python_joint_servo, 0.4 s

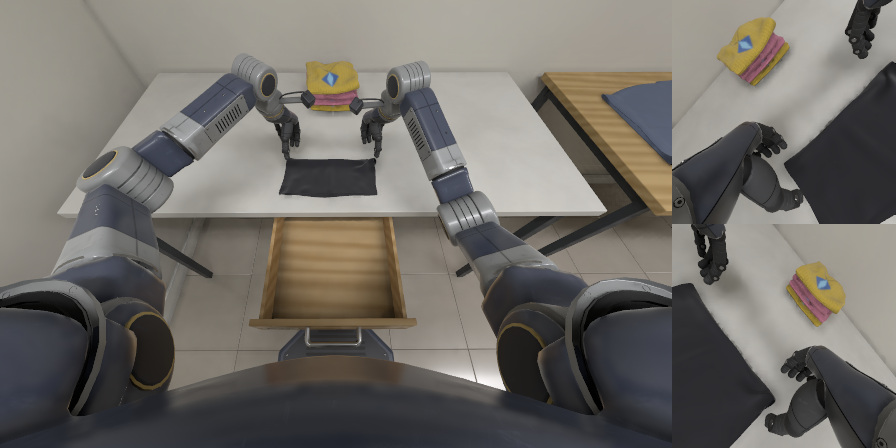R joints 9 61 -34 61 30 -85 4, 647 -108 870, -15 -5 -99, 94 31 -16, 63, tips 15 8 124, 21 85 125, 4 86 125, -12 86 121, -27 88 109. L joints 23 78 -74 60 64 -76 24, 636 135 871, -25 4 -97, -95 18 25, 63, tips 15 -8 125, 21 -85 125, 4 -86 125, -12 -86 121, -28 -89 109. Torso joints 502. Base. Head 0 60. Camera 102 0 1346, 50 0 -87, 0 -100 0
right.servo_j([0.159, 1.062, -0.595, 1.058, 0.518, -1.488, 0.074])
right.gripper.move(0.063)
right.move_thumb(0.015, 0.008, 0.124)
right.move_index(0.021, 0.085, 0.125)
right.move_middle(0.004, 0.086, 0.125)
right.move_ring(-0.012, 0.086, 0.121)
right.move_little(-0.027, 0.088, 0.109)
left.servo_j([0.404, 1.369, -1.295, 1.041, 1.109, -1.332, 0.410])
left.gripper.move(0.063)
left.move_thumb(0.015, -0.008, 0.125)
left.move_index(0.021, -0.085, 0.125)
left.move_middle(0.004, -0.086, 0.125)
left.move_ring(-0.012, -0.086, 0.121)
left.move_little(-0.028, -0.089, 0.109)
torso.move(0.502)
base.move(0.000, 0.000, 0.000)
head.move(-0.001, 1.048)

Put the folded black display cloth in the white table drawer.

right.servo_j([0.164, 1.065, -0.571, 1.047, 0.644, -1.463, -0.156])
right.move_thumb(0.015, 0.007, 0.124)
left.servo_j([0.481, 1.341, -1.284, 1.153, 1.207, -1.281, 0.172])
left.gripper.move(0.062)
left.move_little(-0.028, -0.089, 0.110)
torso.move(0.501)
head.move(0.000, 1.046)
